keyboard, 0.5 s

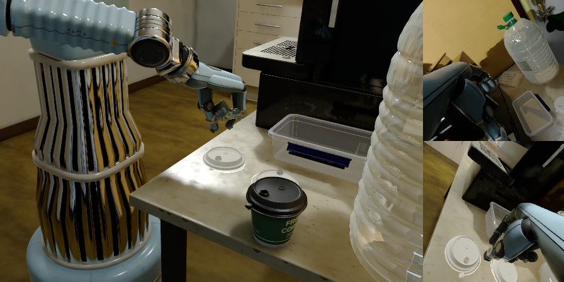R 33 307 727, 1 100 0, 81 -1 58, 0, tips 16 72 126, 16 107 128, 7 69 81, -9 63 72, -20 61 63. L 81 -41 888, 0 100 0, -85 0 52, 108, tips 16 -23 126, 25 -155 127, 6 -155 127, -11 -156 122, -28 -156 103. Camera 410, 2 43 90, 100 -4 0

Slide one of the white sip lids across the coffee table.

R> a4 f3 w14 q5 thumb -1 0 0
